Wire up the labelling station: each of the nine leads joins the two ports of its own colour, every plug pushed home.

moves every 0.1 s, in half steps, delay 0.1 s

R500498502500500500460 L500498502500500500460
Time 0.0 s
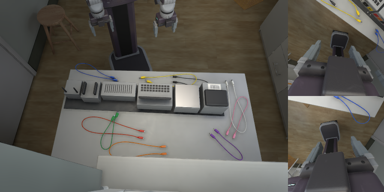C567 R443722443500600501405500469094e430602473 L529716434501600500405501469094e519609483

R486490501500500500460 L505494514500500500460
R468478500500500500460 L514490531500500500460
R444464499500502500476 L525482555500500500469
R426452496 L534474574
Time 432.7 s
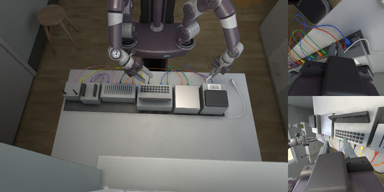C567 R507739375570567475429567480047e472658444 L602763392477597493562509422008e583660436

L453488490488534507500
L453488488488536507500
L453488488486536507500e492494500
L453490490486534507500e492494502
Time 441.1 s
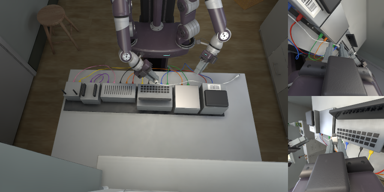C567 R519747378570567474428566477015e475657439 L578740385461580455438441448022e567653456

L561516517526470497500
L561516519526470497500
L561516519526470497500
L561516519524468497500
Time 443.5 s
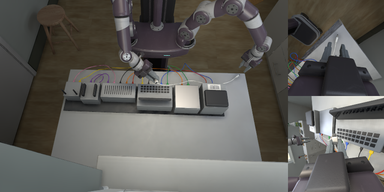C567 R519747378570567474428566477015e475657439 L655766406499600500558500419029e607666434

hold
hold
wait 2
L496498500
hold
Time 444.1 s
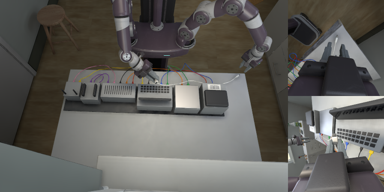C567 R519747378570567474428566477015e475657439 L655766406500600500558500419029e607666434

L496498500
hold
hold
Re498510510 L502518502500502500494e504518498
L506538502
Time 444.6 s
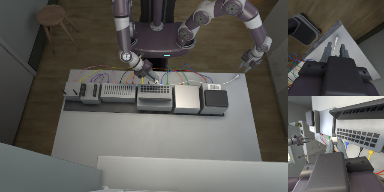C567 R519747378570567474428566477015e474658440 L655767406500600500558500419029e607667433

L508556502500504500500
L508560502
L506556502
L502544502500502498500
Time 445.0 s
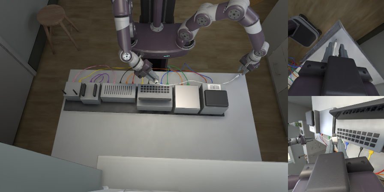C567 R519747378570567474428566477015e474659441 L656778406500600500556500417023e612672431

L500534502
L498528502
L498516500
hold
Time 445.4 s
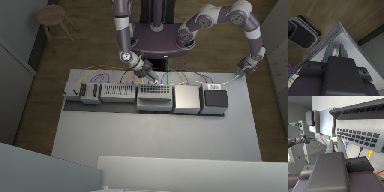C567 R519747377570567474428566477015e474659441 L657787406500600500556500417023e616677429

hold
L498496502500500500477
hold
hold
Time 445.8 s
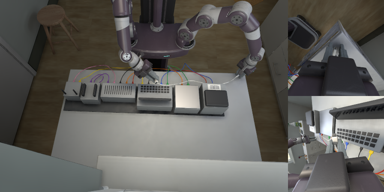C567 R519747377570567474428566477015e474659441 L657787406500600500556500417009e616677429

hold
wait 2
R499508514504500510500 L496480500500502500500
R499518528511502522500 L490460500500508500500
R498524538515506529500 L478452499500520500500
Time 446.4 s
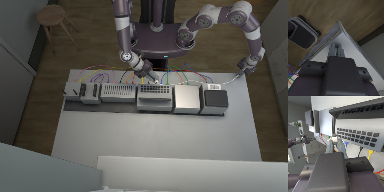C567 R519748378568569475426564478015e475658441 L657786406500600500555500417008e615677429

R496528542517506531500 L466452498500530500500
R498532542518506533500 L460454496500534500500
R498534540518506533500 L458458496500536502500
R498534538518508533500 L454464494500536502500
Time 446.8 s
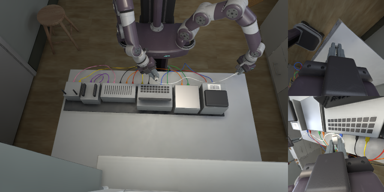C567 R519755388546587483411545489015e478656444 L650775405501600500535499406008e605668432

R496536534516508535500 L448468494500536502500
R495538530516508535500 L444474495500536502500
R495540524516508533500 L444480495500536500500
R493544516514508533500 L442484493500536500500
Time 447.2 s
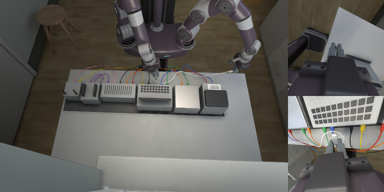C567 R519763395521597492402521498015e484656439 L639768403500600500508500400008e596663434

R492546508512508533500 L440486493500536502500
R494548500509506524500 L440486493500536502500
R498548494504504510500 L442486493500536502500
R497544488 L440486493500536502500
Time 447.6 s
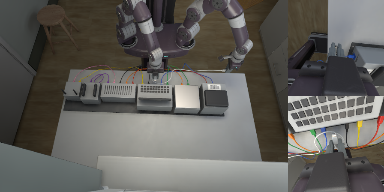C567 R518772396501600500400501503015e492660432 L628766402501600500485500401008e590660436

R495536488500500500500 L440486493500536502500
R496520492 L442486495500536500500
L442486495500536500500
L440486495500536502500
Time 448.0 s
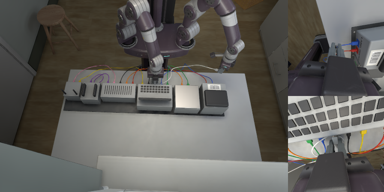C567 R517780393500600500400500504015e496664425 L614763400501600500456500410008e580657440

L442486493500536502500
L442486493498536502500
L442486493498536502500
L442486493500536502500
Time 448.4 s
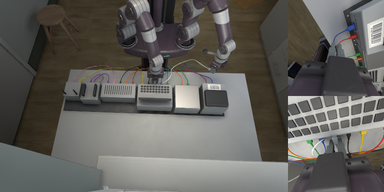C567 R517780393500600500400500504015e496664426 L603761399501600500436500423008e576656443

L442488493500536502500
L452490494500530502500
L464490498500522502500
L480494499
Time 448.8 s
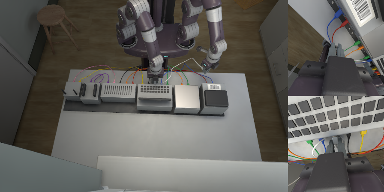C567 R517780393500600500400500504015e495664426 L591758397500600500418500443008e571655447

L492498500500504500500
hold
hold
R500500492
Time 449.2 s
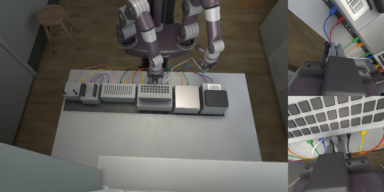C567 R517780393500600500400500504015e495664426 L589758397500600500416500446008e571655447

R499500484
R497500484
R497498484
R497498484
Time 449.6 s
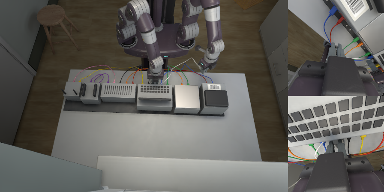C567 R517780391500600500400500504015e496665424 L590758397500600500416500446008e571655447

R499498482
R499500482
R499500484
hold
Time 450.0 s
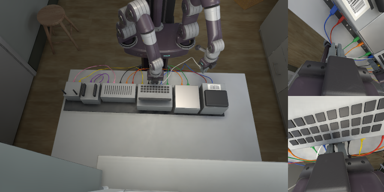C567 R517780390500600502400500504015e496666422 L590757397500600500416500446008e571655447

hold
R499498482
R499498478
hold
